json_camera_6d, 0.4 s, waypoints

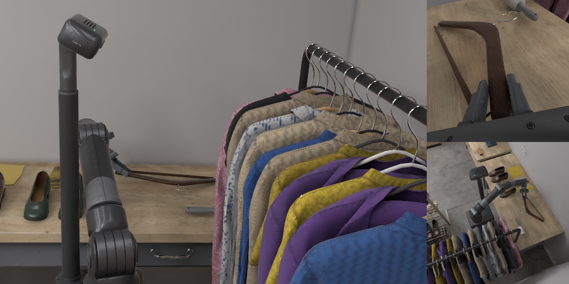R -333 117 2126, 81 59 0, -10 14 -98, 31. Camera 1782, 7 -94 -33
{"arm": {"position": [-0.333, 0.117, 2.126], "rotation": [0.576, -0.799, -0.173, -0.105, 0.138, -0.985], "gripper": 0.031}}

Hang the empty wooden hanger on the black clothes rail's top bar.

{"arm": {"position": [-0.309, 0.032, 2.090], "rotation": [0.473, -0.839, 0.271, 0.086, -0.262, -0.961], "gripper": 0.000}}
